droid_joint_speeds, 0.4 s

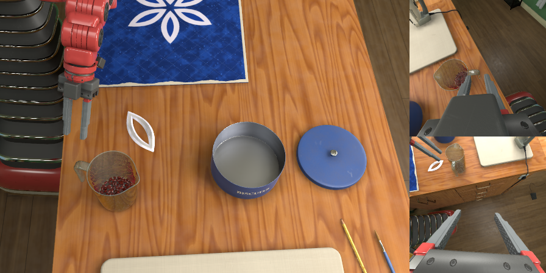R joints 37 29 -34 11 17 -38 143, 633 71 372, 10 42 -90, 98 -22 0, 80. L joints 51 9 28 33 94 -32 -13, 486 392 222, 58 -12 -81, -26 -96 -4, 31. Torso joints 856. Camera 996 654 1196, -47 4 -88, -3 100 6

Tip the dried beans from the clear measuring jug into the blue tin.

[0.01, 0.00, -0.01, 0.00, -0.01, 0.01, -0.01, 0.00, 0.00, -0.01, 0.00, 0.00, -0.01, 0.00, -0.01, 0.62, -0.097]
